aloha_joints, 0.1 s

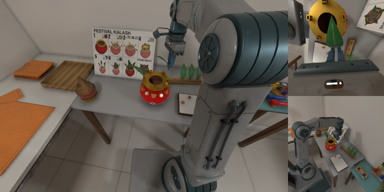R joints -16 11 -11 91 4 82 -102, 502 55 210, -7 2 -100, 96 28 -6, 9. Torso joints 311. Base. Camera 0 155 557, 64 4 -77, 6 -100 0
[-0.273, 0.196, -0.194, 1.581, 0.062, 1.436, -1.788, 0.08, 0.311, 0.000, 0.000, 0.000]

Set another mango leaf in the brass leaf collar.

[-0.269, 0.156, -0.124, 1.595, 0.064, 1.522, -2.132, 0.00, 0.311, 0.000, 0.000, 0.000]
